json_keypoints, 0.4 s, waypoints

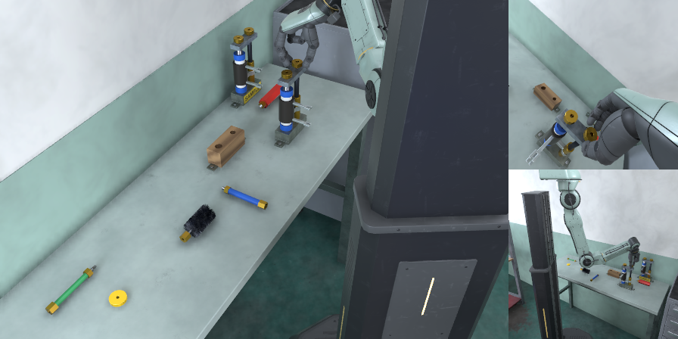R 524 180 223, 0 0 -100, 40 92 0, 31, tips 19 31 149, 31 81 150, 8 81 150, -13 48 79. Base. Camera -738 289 952, 75 1 -66, -1 -100 -3
{"arm": {"points": [524.0, 179.5, 343.3, 514.1, 156.3, 223.3, 534.3, 202.9, 223.4], "thumb": [19.4, 31.3, 148.7], "index": [30.5, 81.1, 149.5], "middle": [8.2, 81.2, 150.0], "ring": [-13.2, 48.4, 79.4]}, "base": [0.0, 0.0, 0.000]}

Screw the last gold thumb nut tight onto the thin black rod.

{"arm": {"points": [525.5, 179.1, 343.1, 526.9, 157.4, 223.1, 523.2, 201.0, 223.1], "thumb": [19.7, 31.9, 149.0], "index": [30.5, 75.0, 150.6], "middle": [8.2, 74.8, 150.0], "ring": [-13.2, 48.6, 78.9]}, "base": [0.2, 0.0, 0.000]}
